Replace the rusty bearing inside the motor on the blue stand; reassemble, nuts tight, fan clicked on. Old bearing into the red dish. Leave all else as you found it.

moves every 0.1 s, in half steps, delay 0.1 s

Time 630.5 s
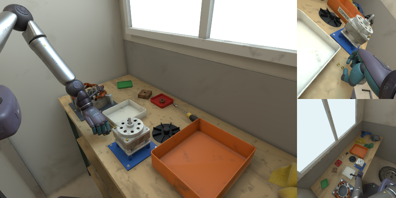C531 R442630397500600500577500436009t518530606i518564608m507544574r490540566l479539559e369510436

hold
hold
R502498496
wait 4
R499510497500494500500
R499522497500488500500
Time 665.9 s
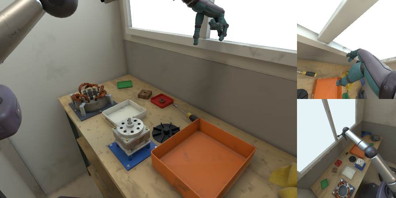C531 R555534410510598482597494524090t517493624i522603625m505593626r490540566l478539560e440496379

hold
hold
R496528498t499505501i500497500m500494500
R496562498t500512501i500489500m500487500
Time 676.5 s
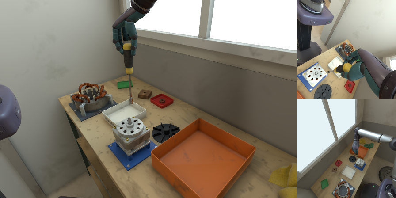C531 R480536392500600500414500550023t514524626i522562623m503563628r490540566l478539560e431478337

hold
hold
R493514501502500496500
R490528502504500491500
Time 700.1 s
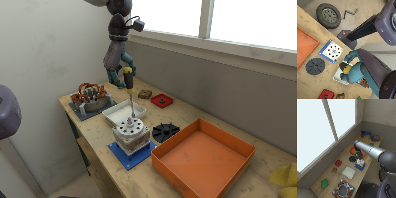C531 R479561391533588534430547446044t515518624i524576626m507577626r490542559l478540553e401462384

R504492495500440500500
R507490494500402500500r500499504l500500503
R510490493500370500500r500500502
R511492494500350500500r500500502l500500502
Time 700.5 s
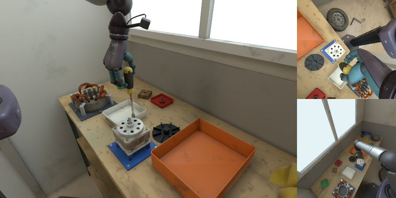C531 R479560391521588543450547427044t515518624i524576625m507577626r490540564l478539557e402461382

R512494497500342500500
R511496501500338500500
R512498503500336500500l501500501
R510500507500336500500
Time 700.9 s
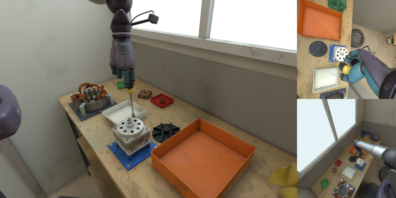C531 R480559391483588545519547414044t515518624i524576625m507577626r490540566l478540559e402460378

R507500508498334499500
R504498511499334497500
R501498512501334498500
R499498511501336498500
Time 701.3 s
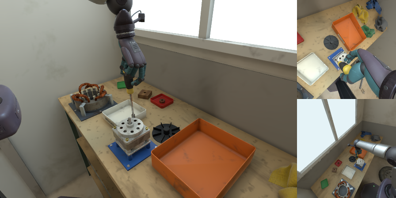C531 R480559392455588516577547458044t515518624i524576625m507577626r490540566l479539560e404459373

R497498512500336500500
R495498511500336500500
R491498509500336500500
R490498508501336498500
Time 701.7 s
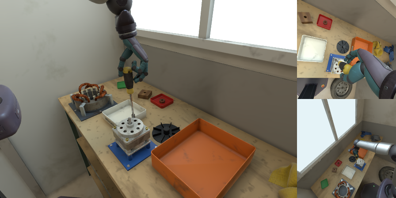C531 R480559392458588477583548530044t515518624i524576625m507577626r490540566l479539560e406459367

R487500505501334498500
R486500502503334499500e520506446
R485500500500334500500e523508445
R486498498502336501500e524510447
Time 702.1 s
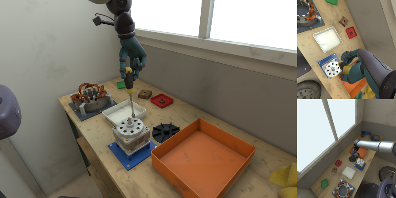C531 R479559393485588455540547579044t515518624i524577625m507577626r490540566l479539560e408459360

R486498496502336501500
R488498492502336501500
R489500491502334501500
R491502487500334500500
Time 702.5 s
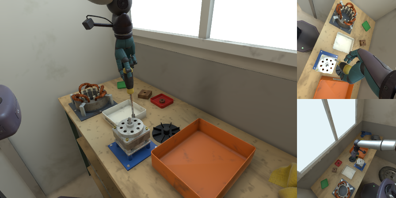C531 R479559392524588459467547582044t515518624i524577625m507577626r490540566l479539560e411460353

R493504486500340500500
R495506487500358500500
R496508489502386501500
R496506494502426501500
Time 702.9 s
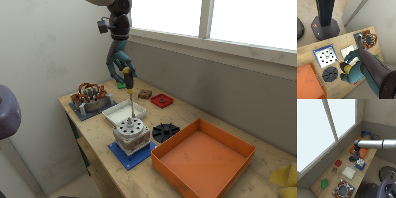C531 R479560392547588494415547524044t515518624i524577625m507577626r490540566l479539560e414462347

R497502497500460500500
hold
hold
hold
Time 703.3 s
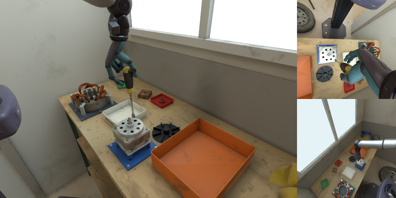C531 R478561392547588506412547502044t515518624i524577625m507577626r490540566l479539560e415463345

hold
Rt500504501i500495500m500494500
hold
Rt500504500i500495500m500494499
Rt500499500i500495500m500499499
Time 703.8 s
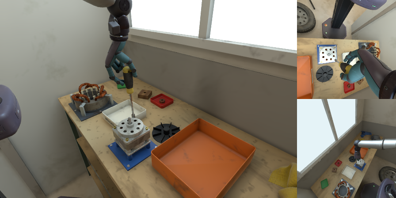C531 R478561392547588506412547502039t515520625i524573625m507574626r490540566l479539560e415463345

Ri500495500
Ri500495500
Rt500504499i500499499m499498499
Rt500511498i500497499m499496499r500500498l500500499
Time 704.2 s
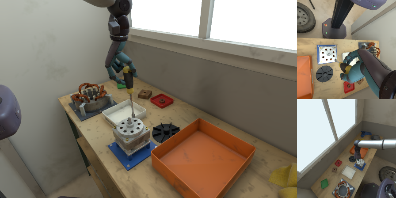C531 R479561392547588506412547502038t515518625i524568626m507573625r490540566l479539560e415463345

Rt501515497i499495498m500494498r500500497l500500497
Ri499494499m500493498
Ri499493498m500492498r500500497l501500497
R499500497500500500500t500509499r500500497
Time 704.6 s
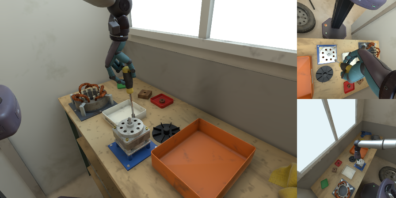C531 R478561392547588506412547502032t516524624i524568625m506573625r490540563l479540557e415463345

R498500499500506500500l501500498
R499500502500528500500i499494499r500500497l500500498
R498498504500558500500
R501498507501596498500t501510498r500501497l500500498
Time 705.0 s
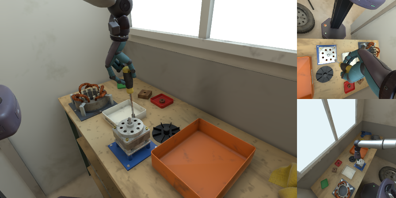C531 R478561392547588505411546503032t515523624i524567625m506572625r491540561l479540555e415463345

R502498510499628497500
R504500511499650497500t501511498m500492498l500501498
R507498510498660499500r499501498
R509498509501664498500t501513497i499493498m500491497
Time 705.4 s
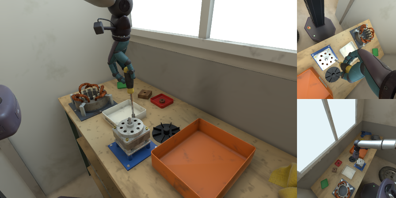C531 R479561392542588479428547551032t515523624i524567625m506572625r491541558l479540553e414462349

R511498505501664498500t501515496i499492498m500490497r499501499l500501499
R512500503499664497500t501516496r500502499
R512498499498664499500
R512498497498664499500
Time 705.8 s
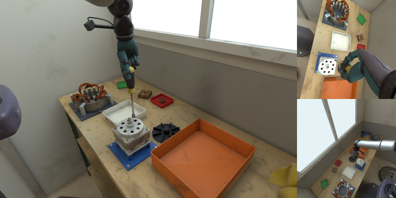C531 R479561393511588455491546588031t515524624i524567625m506572625r490542556l478541551e411460355

R511498494498666499500
R510498492498666499500
R508498488498666499500
R506498487498664499500
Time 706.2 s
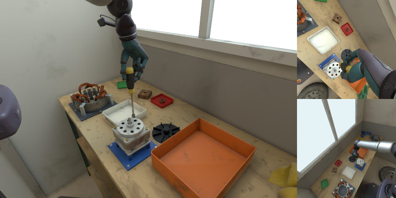C531 R480561392473588462561547565031t515524624i524567625m506572625r490543556l478541551e408459362

R504498486497664501500
R500498485499664502500
R498500486499666502500
R496498485500666500500
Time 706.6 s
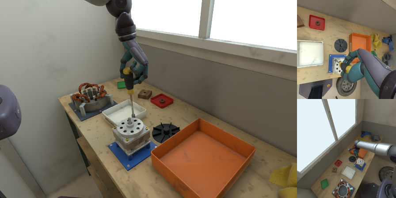C531 R480561392453588495588547497031t515524624i524567625m506572625r490543556l478541551e405459370

R493498486499666502500
R491498487499664502500
R487498490499664502500e497508531
R486498492500664500500
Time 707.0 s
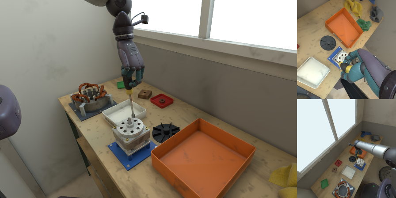C531 R480561391465588532555547431031t515524624i524567625m506572625r490543556l478541551e403460376

R485498495500666500500
R484498497502666501500
R485498500502660501500t500509499i499495499m500492498
R488498503502640501500i499494499m500491498
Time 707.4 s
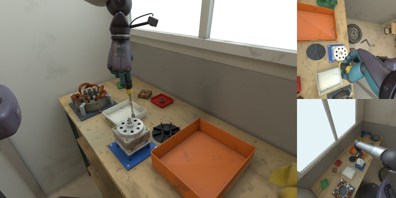C531 R479561391502588547484547413031t515524624i524567625m506572625r490543556l478541551e402461381

R490498502500614500500t500510498
R493500501500574500500t501510498i499495499m500492498
hold
hold
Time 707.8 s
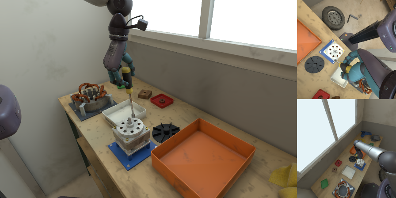C531 R479561392530588536434546440032t515523624i524567625m507572625r490543556l478541551e401462385

R499498497503506499500
hold
hold
Rt501507498i500497499m500495498
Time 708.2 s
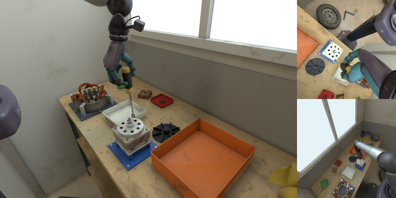C531 R479561391532588534430546446032t515523624i523567625m507572625r490543556l478541551e401462385

Rt500502500i500499500m500498500
Rt500499500i500501500m500501500
Rt500497500i500503500m500503500
Rt500495500i500505500m500505500
Rt500496500
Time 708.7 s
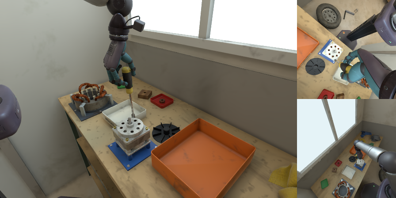C531 R479561391532588535430547446035t515521624i524569625m507574625r490543556l478541551e401462385

Rt500498500i500506500m500501500r500499502l500499501
Rr500496503l501497503
R499500497500494500500r500499505l500498505
R502496496500472500500r500499504l500499503
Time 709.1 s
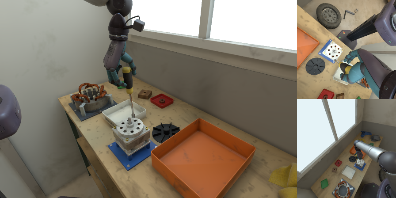C531 R479561391533588535430547446043t515518624i524575625m507577625r490542557l478540552e401462384

R502494495500442500500r500501505l500500502
R507490494500402500500r500499505l500501503
R510490493500372500500
R511492496500350500500r500500502l500501503
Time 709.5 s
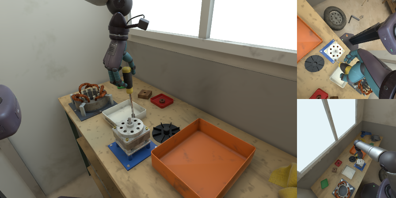C531 R479560391524588541444547431044t515518624i524576625m507576625r490541563l478539556e401461383

R512496497500342500500r500500501
R513498501500338500500l501499501
R512498503500336500500l501499501
R510498507498334499500
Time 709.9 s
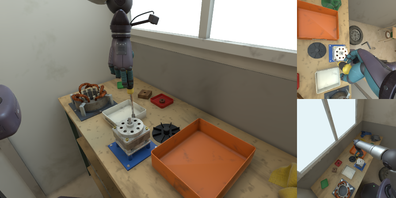C531 R480559391488588546509547412044t515518624i524576625m507576625r490540566l478540559e402460379

R507498508499334497500
R504498511501334498500
R501498512501336498500
R499498511500336500500
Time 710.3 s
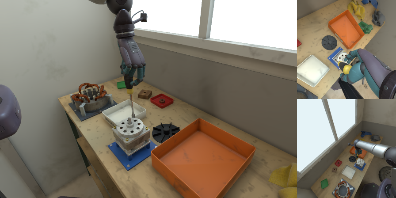C531 R480559392457588521572547450044t515518624i524576625m507576625r490540566l479539560e404459374

R497498512500336500500
R495500511500336500500
R491498509501336498500
R490498508501334498500
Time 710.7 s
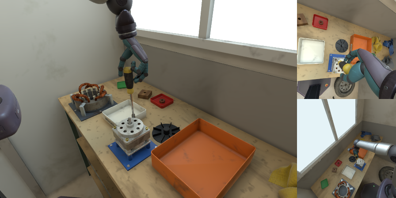C531 R480559392456588481585548521044t515518624i524576625m507576625r490540566l479539560e406459368

R487498505501334498500
R486500502501334498500
R485500500502336501500
R486500498502336501500e524510447
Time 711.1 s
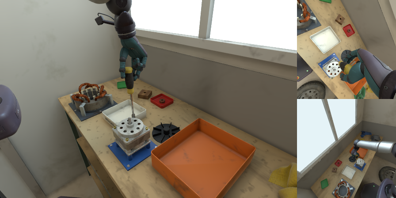C531 R479559393485588454540547579044t515518624i524576625m507576625r490540566l479539560e408459361

R486498496502336501500
R488498492502334501500
R490498489500334500500
R491502487500334500500
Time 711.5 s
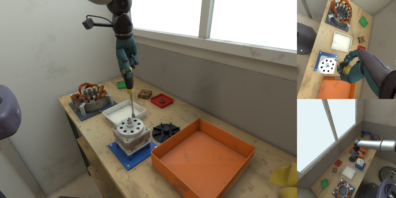C531 R479559392520588457476547585044t515518624i524576625m507576625r490540566l479539560e411460353

R492504488500340500500
R494506489502360501500
R496508489502386501500
R497506492500426500500
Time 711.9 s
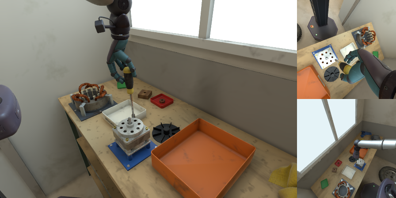C531 R479560392547588490417547530044t515518624i524576625m507576625r490540566l479539560e414462348

R498502495500458500500
R498500499
hold
hold
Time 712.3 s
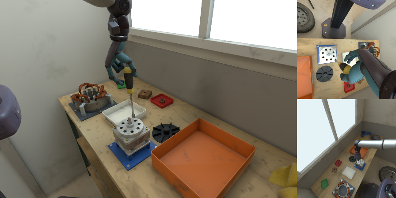C531 R478561392547588506412547503044t515518624i524576625m507576625r490540566l479539560e415463346

hold
Rt500505500i500495500m500495500
hold
Ri500495500m500495500
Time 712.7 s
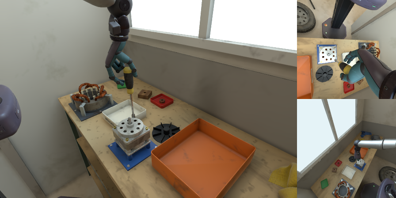C531 R479561392547588506412547502039t515520624i524574625m507574625r490540566l479539560e415463346

Rt500504500i500495500m500495500
Rt500499500i499500500m500495500
Rm500495500
Rt501506499i499496499m499497499
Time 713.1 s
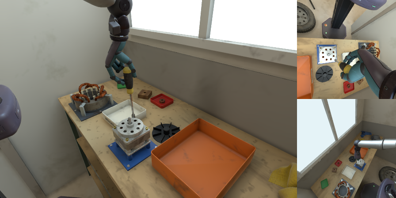C531 R479561392547588506412547502034t515521624i524571626m507569626r490540566l479539560e415463346

Rt501519496i499490498m499493497r500500498l500500498
Rt501522495i500489498m499492497r500500497
Rt501519495m500491496l501500497
Ri499488498m500489496r500500497l501501497
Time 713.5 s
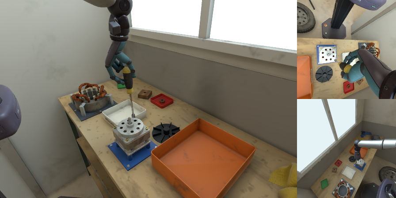C531 R478561392546588506411546502030t515525624i524570625m506569626r490540564l479539558e415463346

Ri498488497m500488496r500500497
R499500497501506498500t501518496i498487497r500500497l500500498
R500500500499530497500t501520494m500487495r500500497l500500498
R499500502499560497500t501522494i499486496l500500498
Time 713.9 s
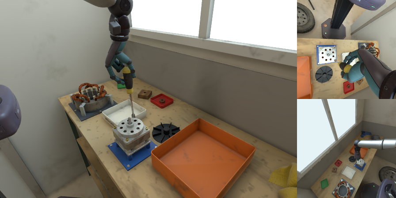C531 R478561392546589506411546503030t515525624i524570625m506569625r490540560l479540555e415463346

R501500507499598497500t502525492i498485496m500485494r500501497l500501498
R502500510499628497500m499485494l500501498
R506500511499650497500
R509500509499660497500r499501499l500501499
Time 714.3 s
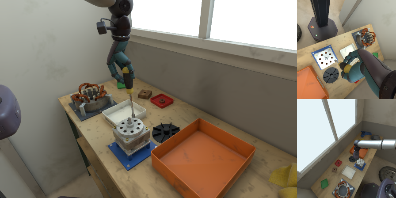C531 R478561392544589487419546536029t514525624i524569625m507570625r491541558l479541552e414462348

R510500507499664497500
R512500503499666497500
R513500501497666497500r500501499l500500499
R512500497497666497500
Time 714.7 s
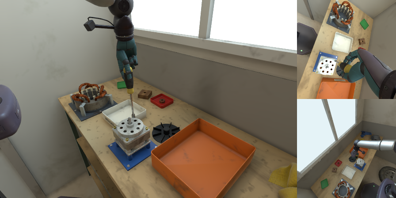C531 R479561393515589457481546587029t514526624i523570625m506570625r490542557l478542552e412461354

R513500495496666498500
R511500490496666498500
R510500487496666500500
R507500484496666500500
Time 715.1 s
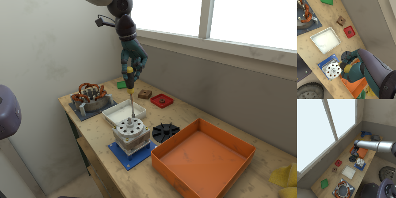C531 R480561393477589460553546571029t514526624i523570625m506570625r490542556l478541551e409459361

R506500483497666501500
R501500483497666503500
R499500482497666503500
R495500482497666503500
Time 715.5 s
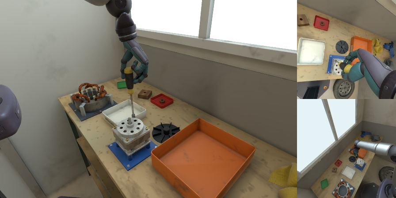C531 R480561392456589486587546516029t514526624i523570625m506570625r490542556l478541551e405459368

R492500483498666504500
R489500486498666504500
R486500487500666504500
R484500491500664504500
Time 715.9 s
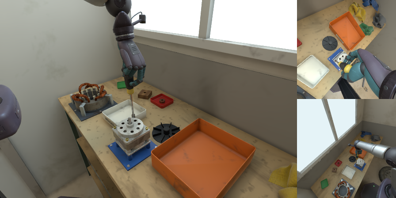C531 R480561391463589528563546437029t514526624i523570625m506570625r490542556l478541551e403459375

R484500493501664503500e498510530
R482500496501664503500
R483500499504666502500
R483500503504660502500
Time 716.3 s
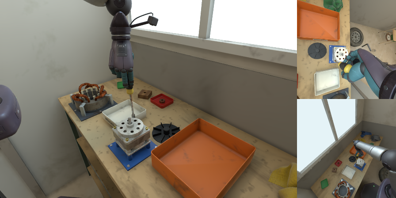C531 R480561391492589546504546411029t514526624i523570625m506570625r490542556l478541551e402461381

R485500504504642502500t504524493i498484496r500501500
R489500506504614502500
R494500504504574502500
R497498501503542499500
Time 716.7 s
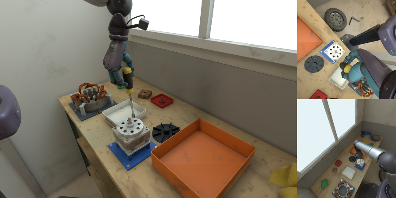C531 R479561391528589537437546437029t514526624i523570625m506569625r490543556l478541551e401462385

R498500499503518499500
R498500499
hold
hold
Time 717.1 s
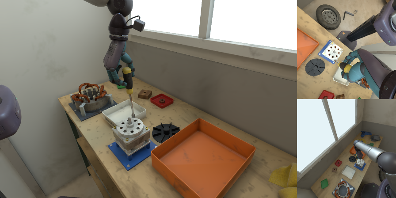C531 R479561391532589533430546446029t514526624i523570625m506569625r490543556l478541551e401463386

Rt503517495i499489497m500489496
Rt501505499i500497499m500497499
Rt500499500i500501500m500501500
Rt500497500i500503500m500504500
Rt500495500i500505500m500506500
Rt501494500i500506500m500506500r500500503l500499501
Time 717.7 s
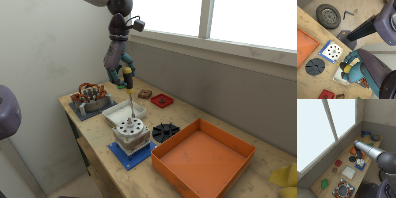C531 R479561391532588534430546446035t514523624i523572625m506572625r490543556l478541551e401462386

R499498497i500504500r500499504l501498505
Ri500501500r500498507l500499504
R499496497500494500500l501499506
R502494496497470503500t500500501r500500503
